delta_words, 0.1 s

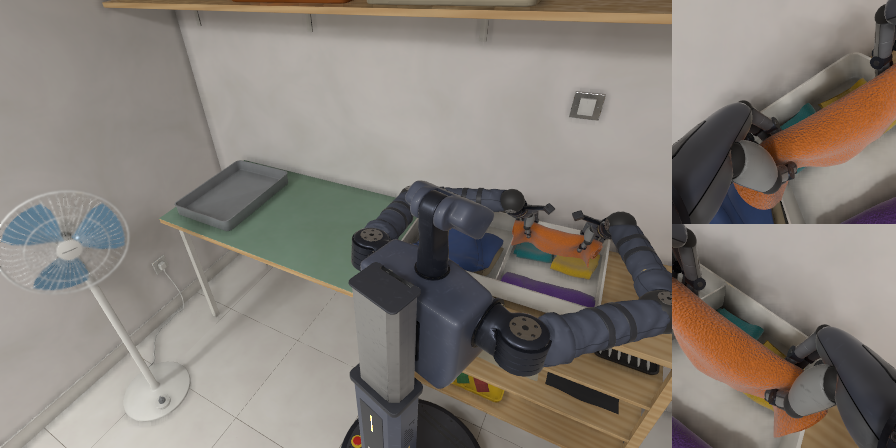R 715 957 1063, -15 98 14, 40 -7 91, 12, tips 19 27 126, 21 55 127, 4 53 126, -13 48 122, -27 49 109. L 581 956 1143, 19 98 -6, -60 7 -80, 11, tips 13 -33 124, 22 -58 125, 4 -59 125, -12 -54 122, -27 -55 109. Base. Camera 1880, -6 60 80, 100 9 0

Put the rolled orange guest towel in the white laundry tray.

R right 3 down 4 away 1 tipaway 0 close 12t496509499i500496499m500498498r500500499l500500500 L right 4 down 4 away 1 tipaway 0 close 11t502494498i500504499m500502499r500501500l500500500 B500500500
